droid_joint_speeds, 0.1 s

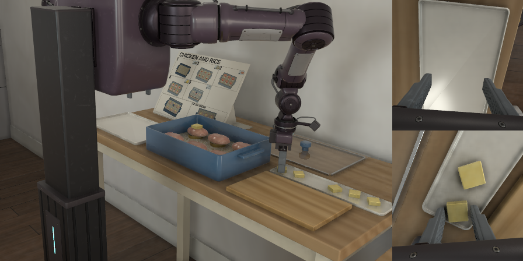R joints 92 43 -127 93 -55 0 16, 473 -255 21, 0 0 -100, -84 -55 0, 37. L joints 117 78 -127 120 -78 -1 -141, 374 351 153, 0 0 -100, -100 1 0, 76. Torso joints 852. Base. Camera -621 -1003 560, 66 68 -31, 73 -69 2

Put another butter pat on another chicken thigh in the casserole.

[0.01, 0.00, 0.00, 0.00, -0.01, 0.01, 0.00, 0.76, 0.00, 0.00, 0.00, 0.00, 0.00, 0.00, 0.00, 0.31, 0.000, 0.000, 0.000, 0.00]
